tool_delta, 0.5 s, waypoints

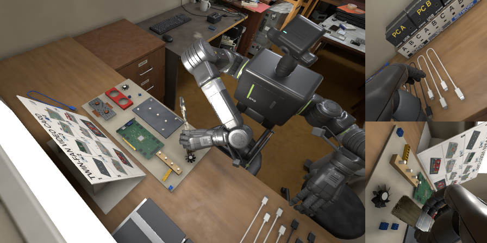R 85 637 372, -30 72 63, -91 -1 -42, 33, tips 15 23 124, 20 71 125, 4 70 125, -13 67 122, -28 68 109. L 438 574 159, 0 100 0, 66 0 75, 96, tips 15 12 123, 21 -106 124, 4 -106 125, -13 -107 122, -28 -104 102. Base. Camera 1531, 7 81 58, 100 -9 0

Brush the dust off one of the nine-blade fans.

R494541491500563500485t501529491i500485496m501489496r500496499l500500500 L500500500 B500500500
